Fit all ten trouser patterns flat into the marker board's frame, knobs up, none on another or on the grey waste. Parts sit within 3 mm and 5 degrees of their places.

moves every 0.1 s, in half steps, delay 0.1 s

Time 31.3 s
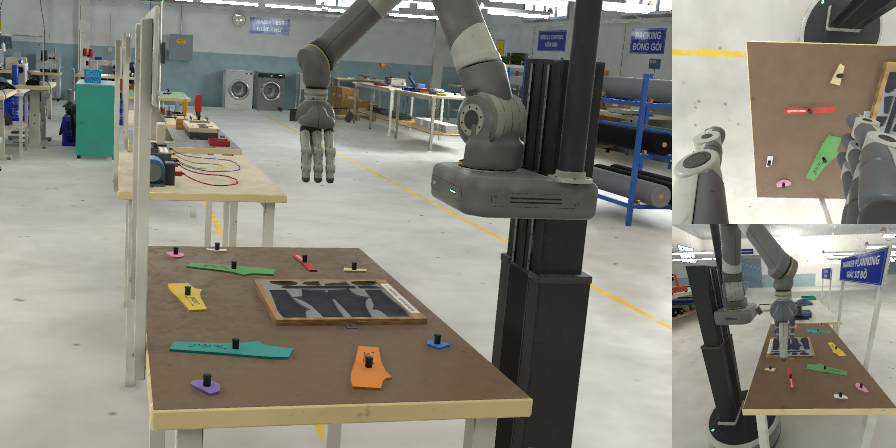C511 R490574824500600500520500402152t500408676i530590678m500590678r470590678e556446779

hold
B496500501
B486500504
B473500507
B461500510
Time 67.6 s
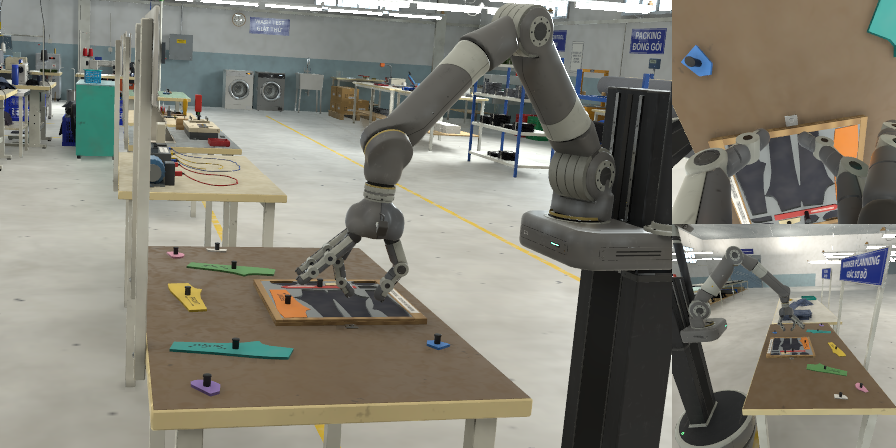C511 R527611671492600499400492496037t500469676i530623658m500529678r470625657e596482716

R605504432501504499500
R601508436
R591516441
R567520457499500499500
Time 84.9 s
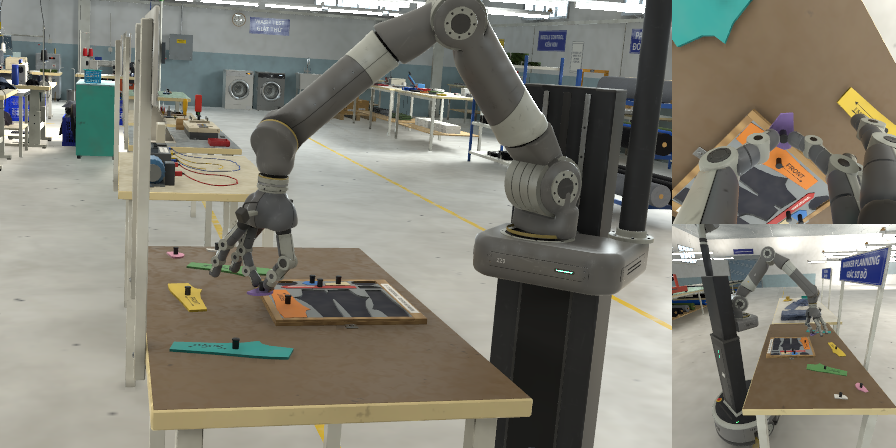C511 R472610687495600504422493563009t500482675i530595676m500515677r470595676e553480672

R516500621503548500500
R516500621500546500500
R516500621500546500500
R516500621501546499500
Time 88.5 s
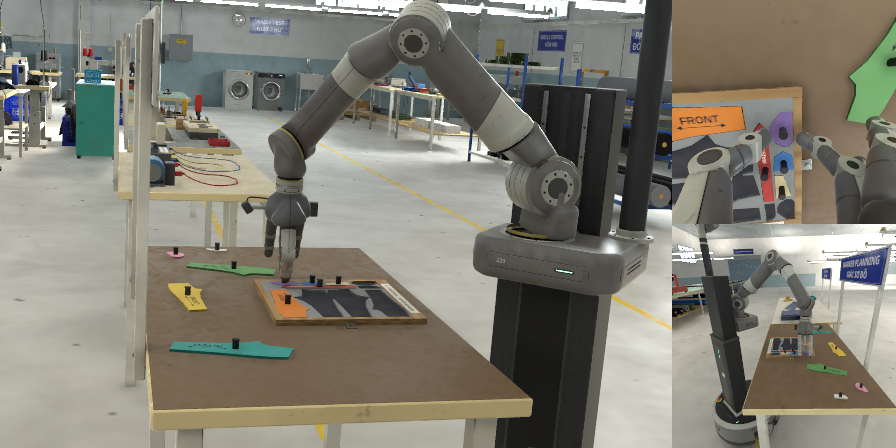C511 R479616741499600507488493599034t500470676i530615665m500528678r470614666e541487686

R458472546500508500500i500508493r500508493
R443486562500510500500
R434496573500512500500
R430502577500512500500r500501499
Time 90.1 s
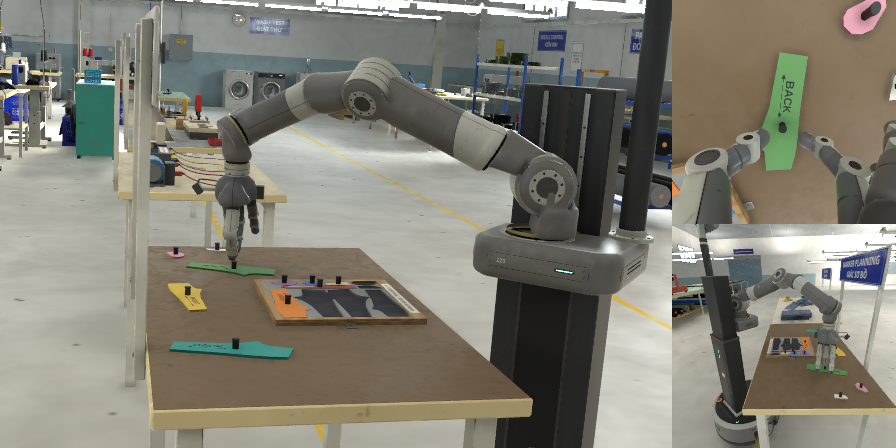C511 R448616775501600507506493600037t500469676i530624657m500529678r470624657e520517710

R500512500t500505500m500495500
R500522500m500495500
R500526500t500505500m500495500
R500522500t500505500m500495500
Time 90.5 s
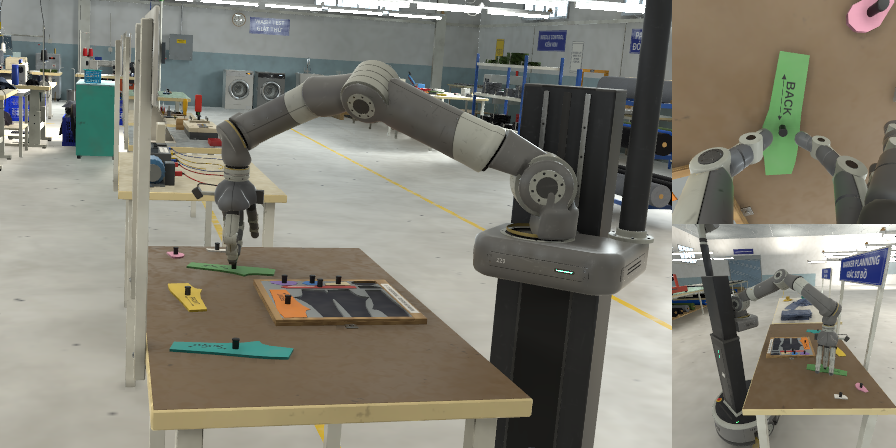C511 R448621775501600507506493600025t500474676i530624657m500523678r470624657e519519710

R501516499t500505500m500495500
R500510500t500505500m500495500
R500504500t500505500m500495500
Rt500505500m500495500
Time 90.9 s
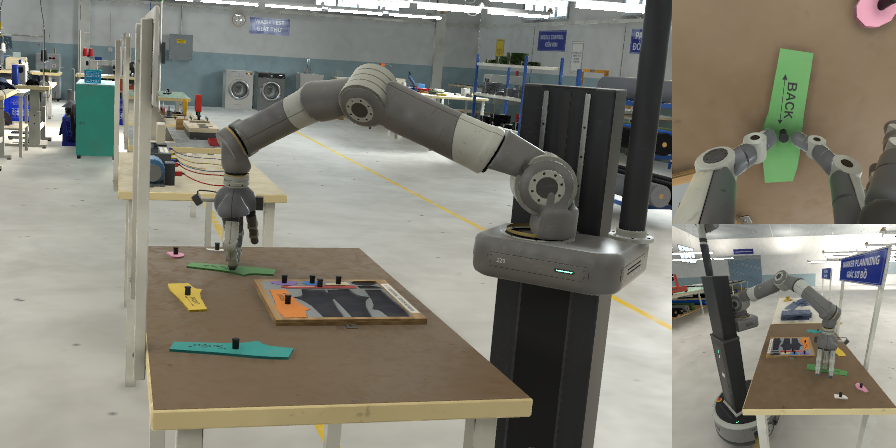C511 R448623775501600507506493600015t500479676i530624657m500518678r470624657e518520710

Rt500505500m500495500
Rt500505500m500495500
R500500500t500501499m500497498
Rt500504498i500495504m500492496r500495504
Rt500505498i500493506m500491496r500493506
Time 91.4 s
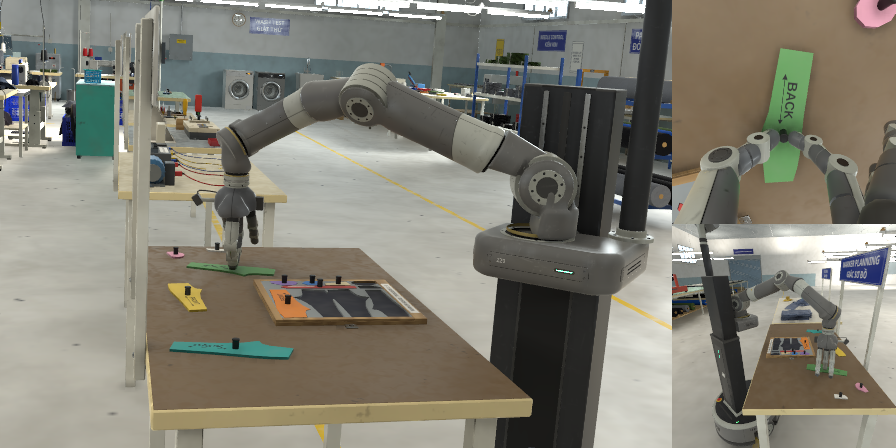C511 R448623775501600507506493600010t500482676i530624658m500515678r470624658e518520710

Rt500506498i500492506r500492506
R500498500i500492506r500492506
R500492500i500492506r500492506
R500484500i500492505r500492505
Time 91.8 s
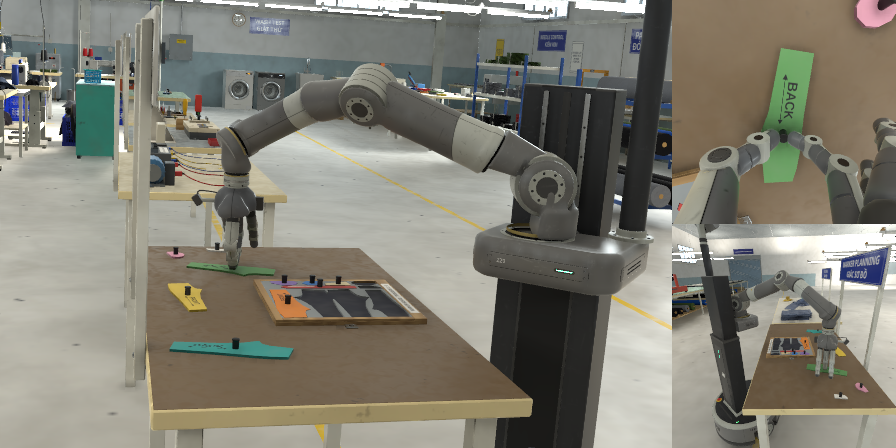C511 R448622775501600507506493600009t500482676i530614665m500515678r470614665e519520710

R501466499i500492505r500492505
R504450496500498500500i500492505r500492505
R518448484500488500500i500492505r500492505
R532458470500474500500i500492505r500492505
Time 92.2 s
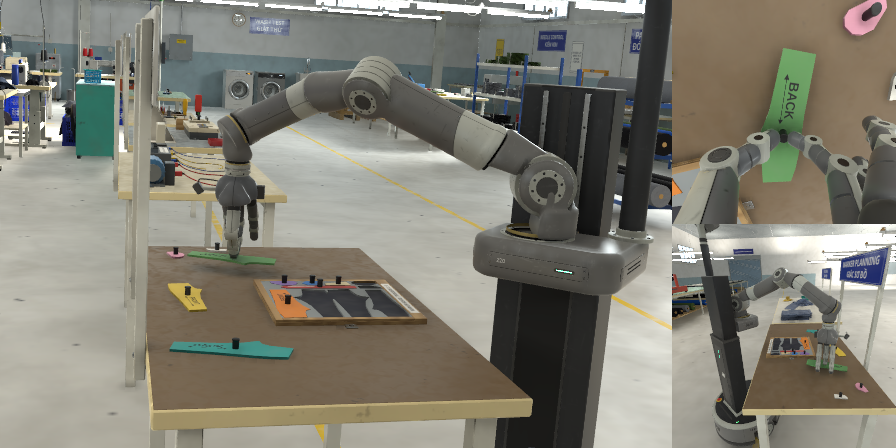C511 R449613773500600507502493600009t500482676i530604671m500515678r470604671e521513708

R553474448500456500500i500491504r500491504
R573490431501442499500
R588496418501432499500i500495502r500495502
R594498413499428499500
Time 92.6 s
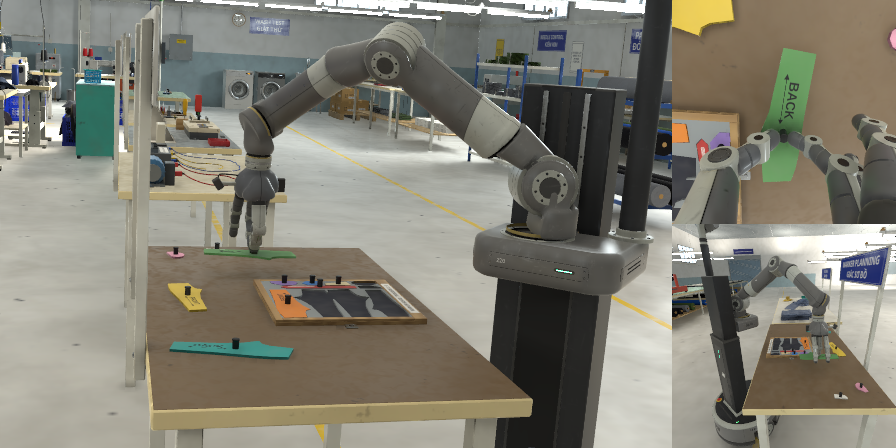C511 R464610759496600507461492592009t500482676i530596675m500515678r470596675e534493699

R595498411499426499500
R595500411500424497500
R595500411500424497500
R595500411500426497500
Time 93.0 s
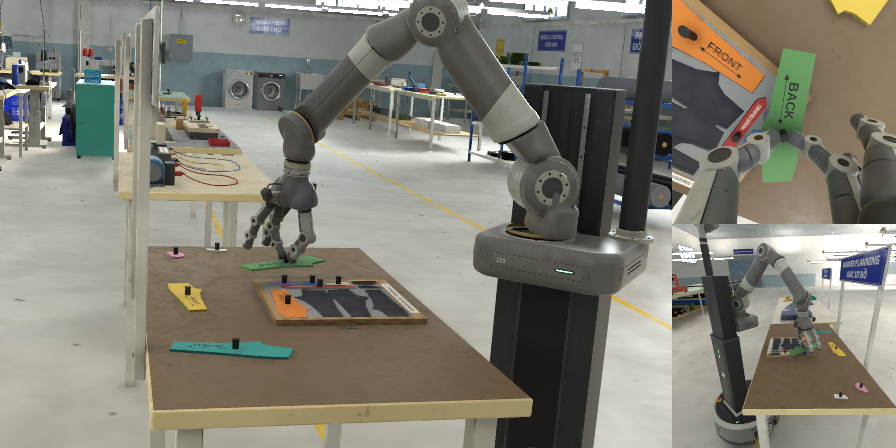C511 R485610739493600504416492554009t500482676i530595676m500515678r470595676e554476696

R595498411500426497500
R594500413499424496500
R589504417499428496500
R582508424500436497500
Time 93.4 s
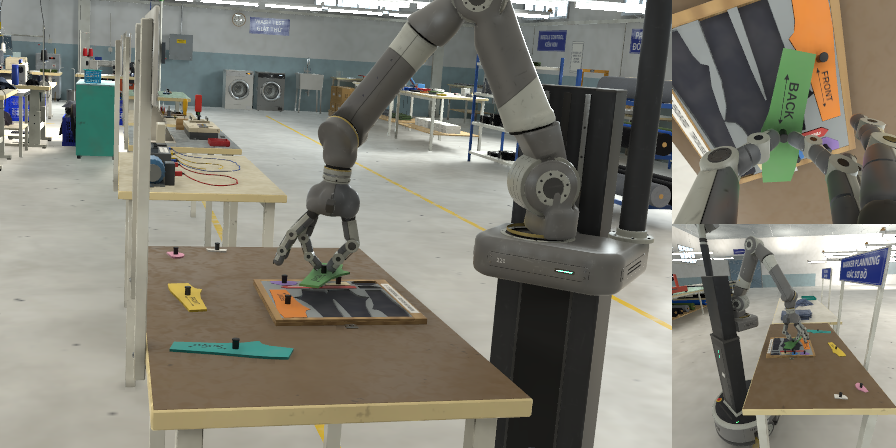C511 R506610719492600500400492499009t500482676i530595676m500515678r470595676e572467696

R563516441499452499500
R541524461499468499500
R518528481500484497500
R506528494499494499500
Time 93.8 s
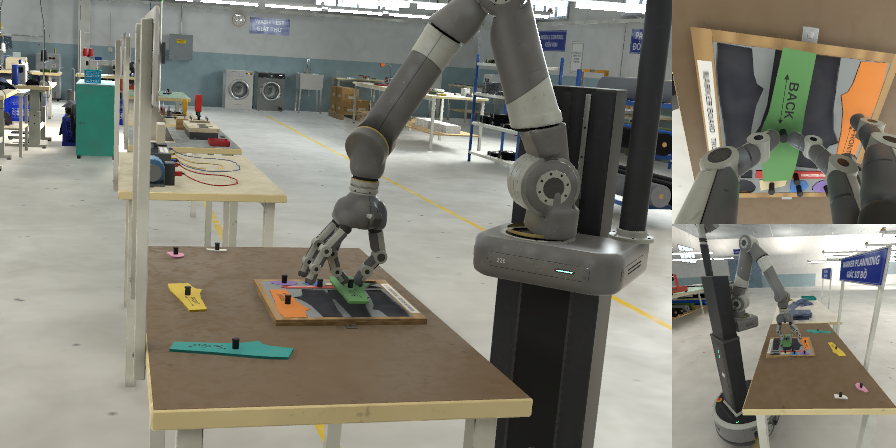C511 R516616709493600499404493471009t500482676i530595676m500515678r470595676e576465695

R500520500
R501510501499502499500
R500502500
hold
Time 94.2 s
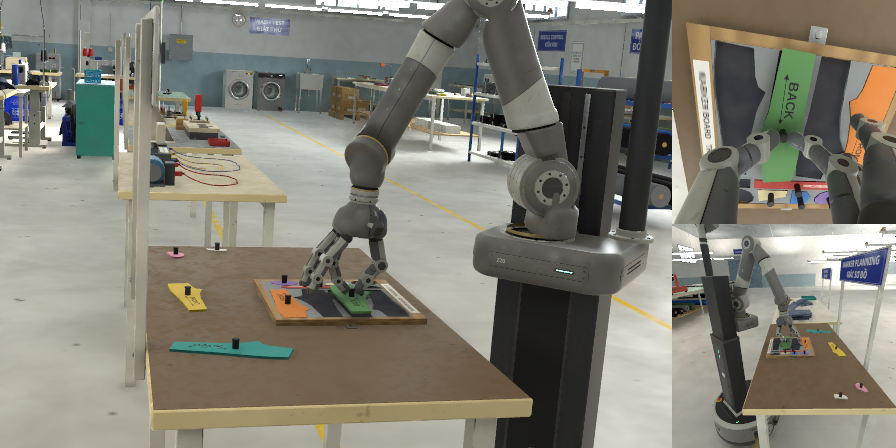C511 R516618710493600498404493472009t500482676i530595676m500515678r470595676e573466696

hold
R499502501500496500500
R497504500500492500500
hold
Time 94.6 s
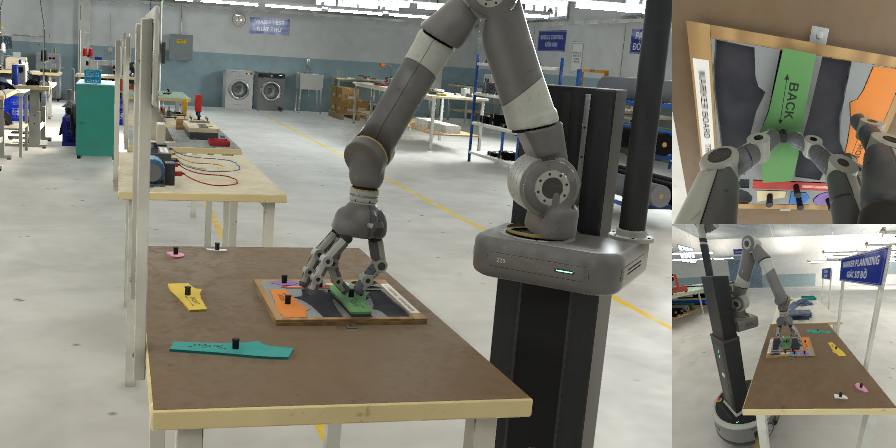C511 R516619710494600498405493469009t500482676i530595676m500515678r470595676e572467696

R500502500
R500504500
R500506500
R500506500
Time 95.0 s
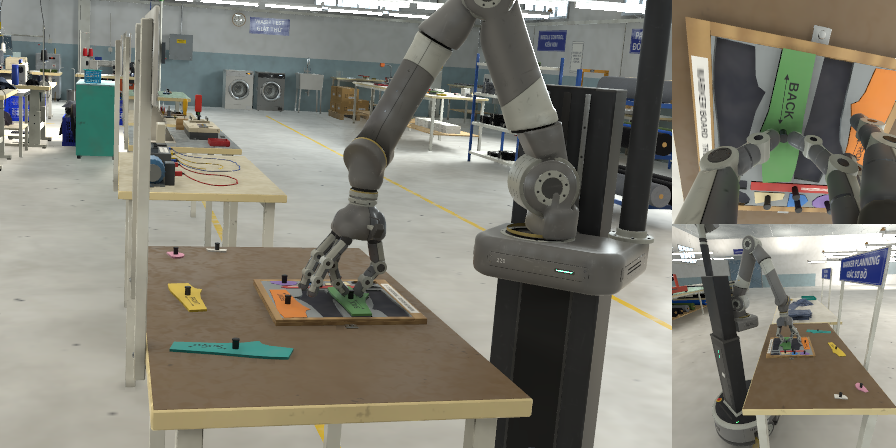C511 R516620710494600498405493468009t500482676i530595676m500515678r470595676e571467696

R500508500
R500506500
R500504500
hold
hold
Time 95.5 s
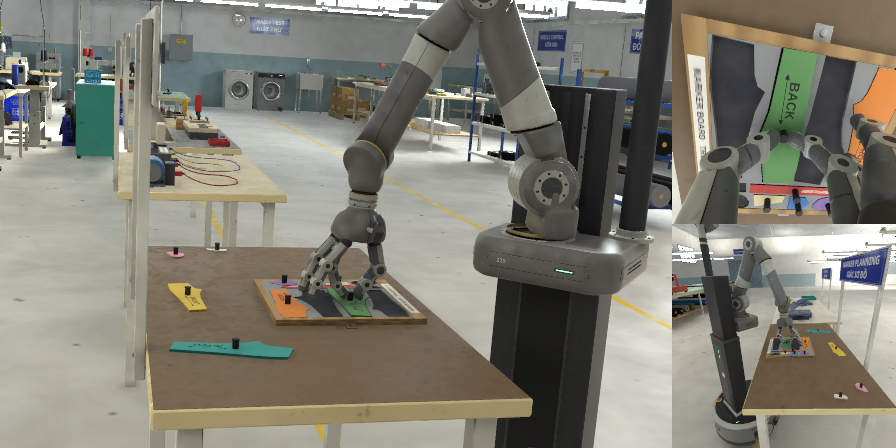C511 R516621710493600498405493468009t500482676i530595676m500515678r470595676e570467696

R503500500
R504498501
hold
R503500500
R503502500
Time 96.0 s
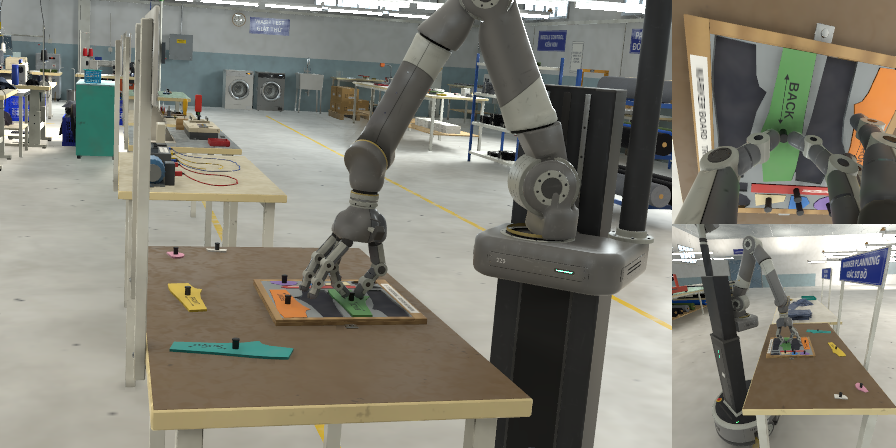C511 R516620710494600498405493468009t500482676i530595676m500515678r470595676e571467696

R503502500
R500502500
R500502500
R499502499
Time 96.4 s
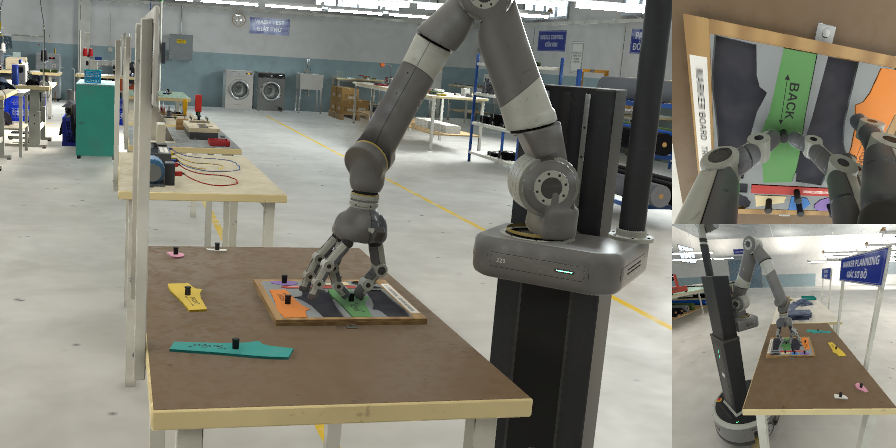C511 R516621710494600498405493468009t500483676i530595676m500515678r470595676e570467696

hold
R497500500
hold
hold
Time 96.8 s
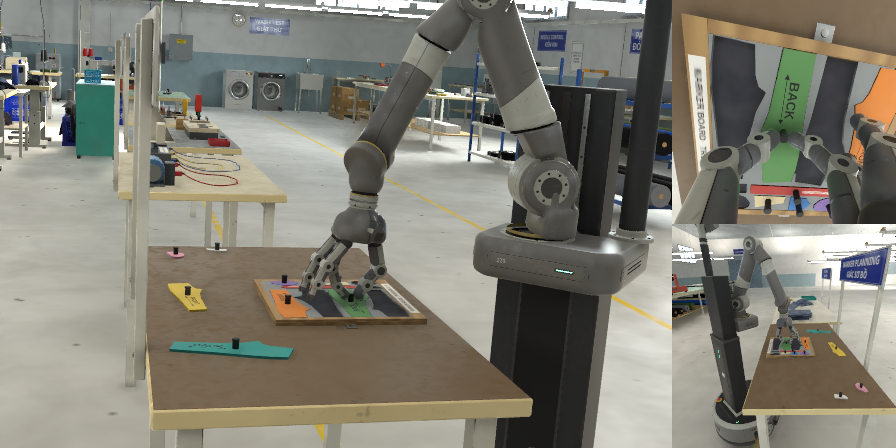C511 R516621710494600498405493468009t500483676i530595676m500515678r470595676e570467696

hold
R500500500t500502499m500496499
R500498500t500499500m500499500
Rt500498500m500502500
Rt500497500m500503500
Rt500496500m500504500
Rt500493500i500509496m500508500r500509496
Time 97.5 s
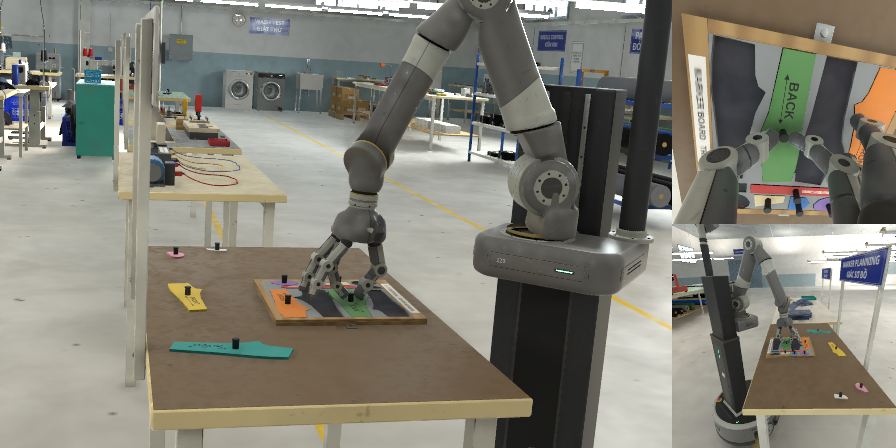C511 R516621710494600498405493468014t500480676i530595676m500517678r470595676e570467696

R500494500t500489500i500519490m500511500r500519490
R499486499t500491500i500520489r500520489
R497470494500502500500i500517488r500517488
R491458486500508500500i500512491r500512490
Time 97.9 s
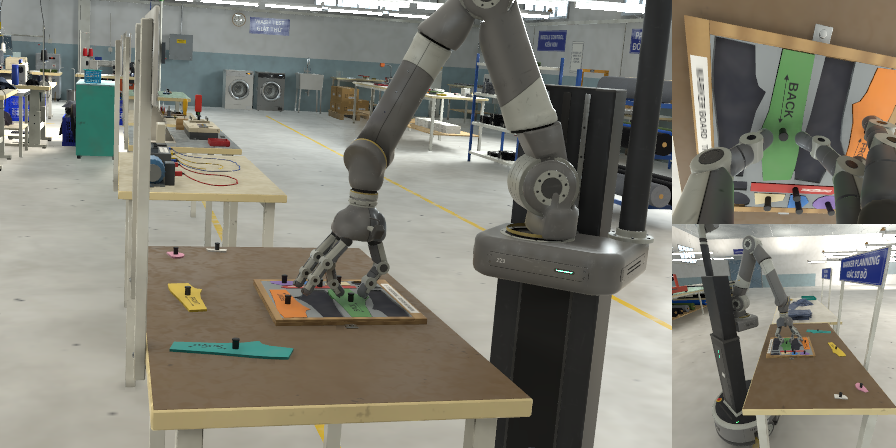C511 R516618710494600498405493468033t500471676i530613667m500528678r470613667e574466696

R477462464500518500500i500509492r500509492
R461472440500530500500i500506495r500507495
R447486417501540499500i500502498
R438496403501546499500i500505496
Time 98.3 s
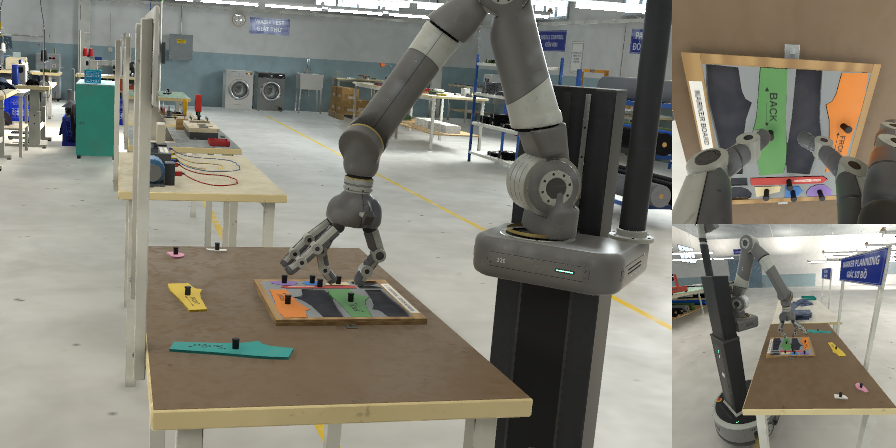C511 R509611700493600499401493486036t500469676i530621660m500529678r470624657e575466690

R434500396500548500500
R434500396499550501500i500503497
R436500396499550501500
R434500396499550501500
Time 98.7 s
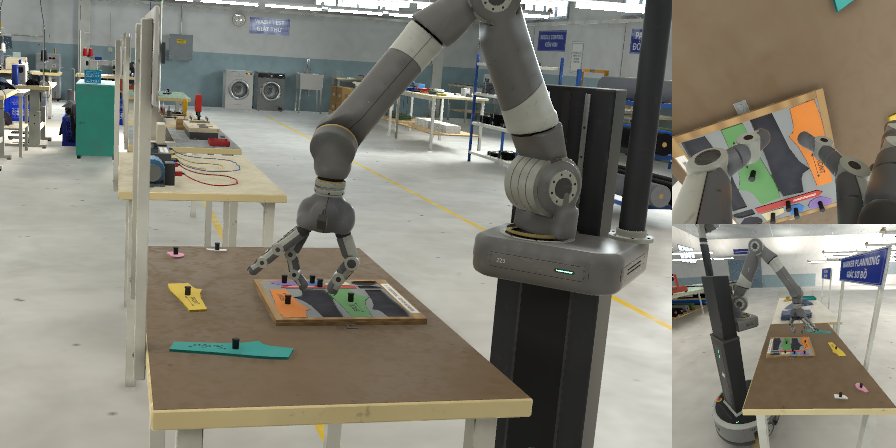C511 R495611677494600502403494524036t500469676i530625657m500529678r470624657e567471676

R434500396499550501500
R434502396499550501500
R434502396499550501500
R434504399499550501500
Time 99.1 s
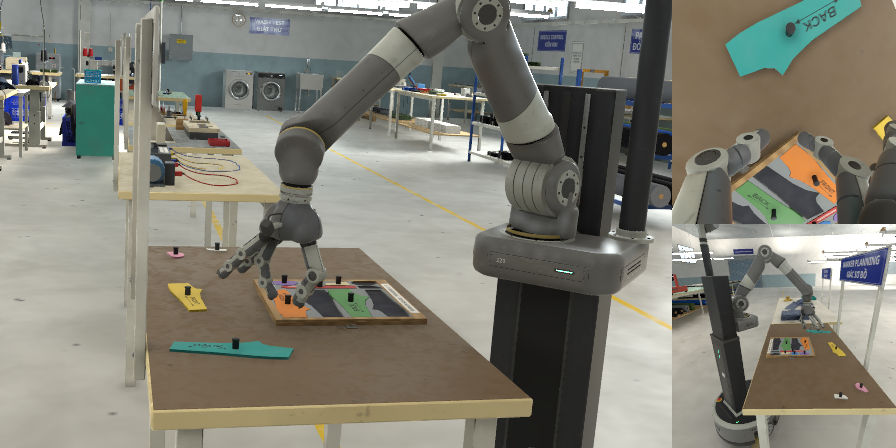C511 R480611654495600504420494559036t500469676i530625657m500529678r470624657e558481659

R438510403500546503500
R444516412500542503500
R458520434499532501500
R473522459499518501500
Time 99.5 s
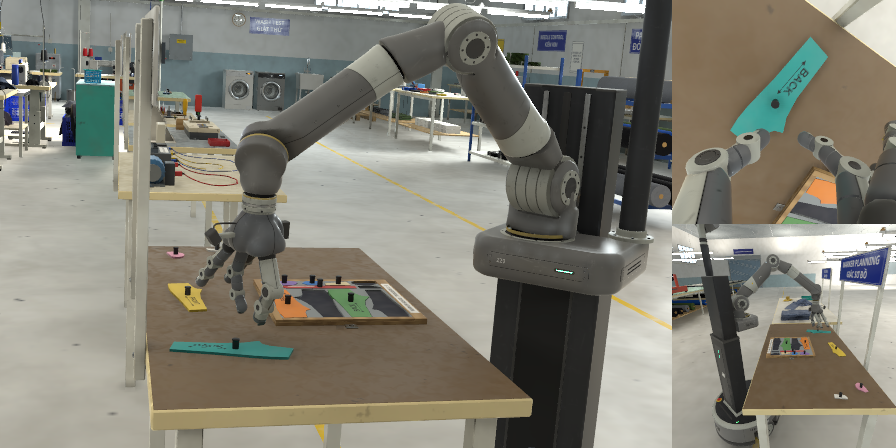C511 R467613633497600506445493583036t500469676i530625657m500529678r470624657e551495645

R487514482499508501500
R496506493
R499502499499500501500
hold
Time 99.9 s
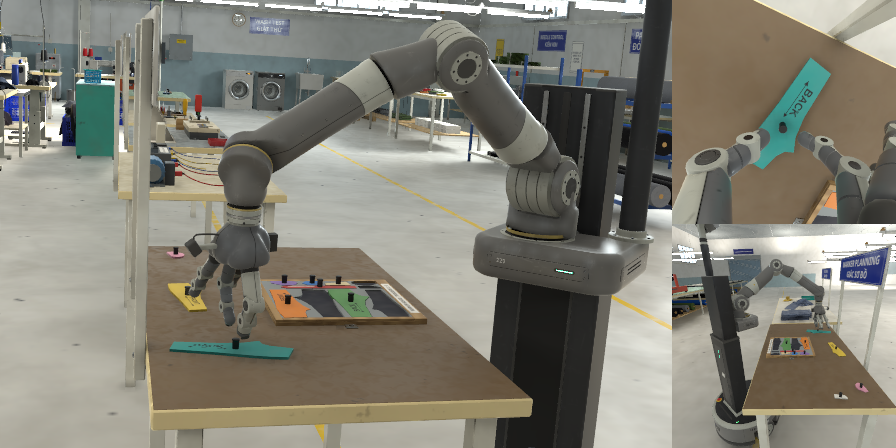C511 R464616629497600506450493587036t500469676i530625657m500529678r470624657e550498644

hold
hold
hold
hold
R501510501t500505500m500495500
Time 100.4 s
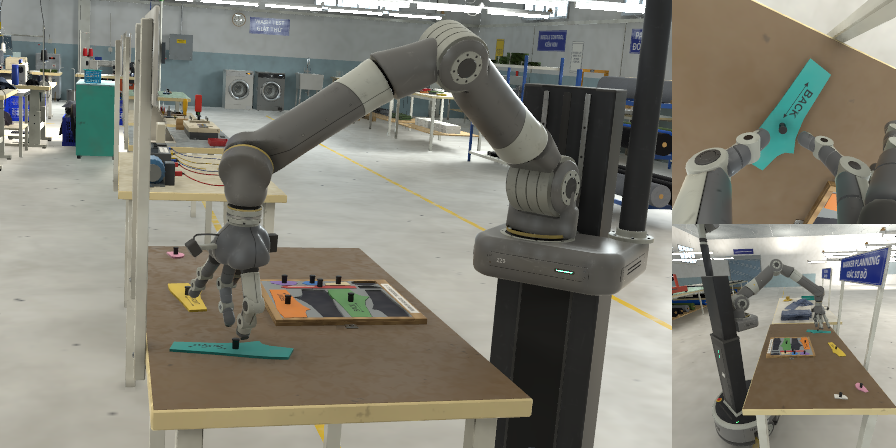C511 R464616629497600506450493587036t500469676i530625657m500529678r470624657e550498644

R503522503
R501528501t500505500m500495500
R500524500t500505500m500495500
R500516500t500505500m500495500
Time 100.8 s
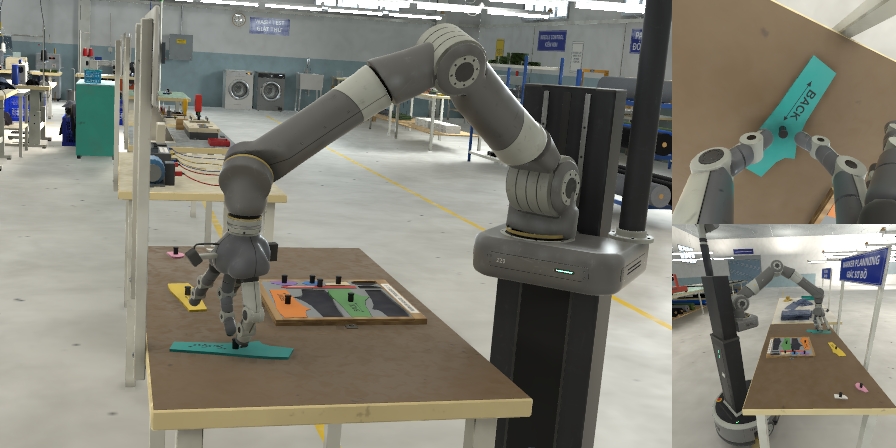C511 R464621629497600506450493586026t500474676i530625657m500523678r470624657e548500643

R500510500t500505500m500495500
Rt500505500m500495500
Rt500505500m500495500
Rt500505500m500495500
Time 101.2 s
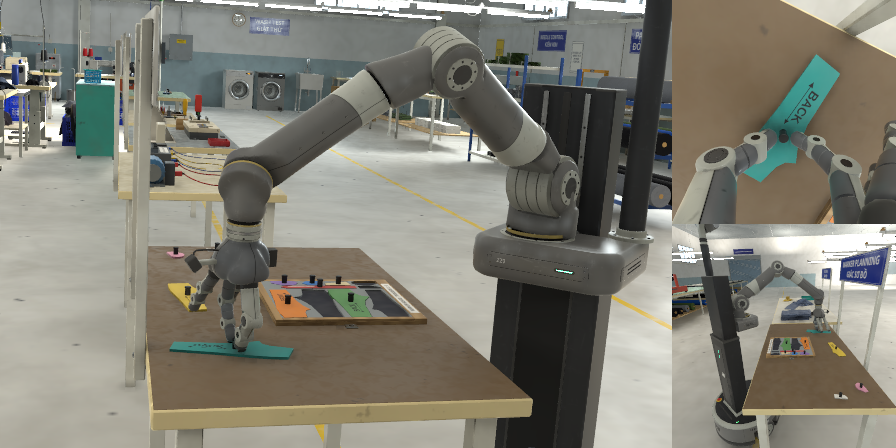C511 R464623629497600506450493587014t500480676i530625657m500518678r470624657e548501643

Rt500505500m500494500
Rt500501500m500498500
Rt500502499i500498501m500495498r500499501
Rt500505498i500493506m500491496r500495504
Ri500493506r500493506
Rt500507497i500492506m500490496r500493506
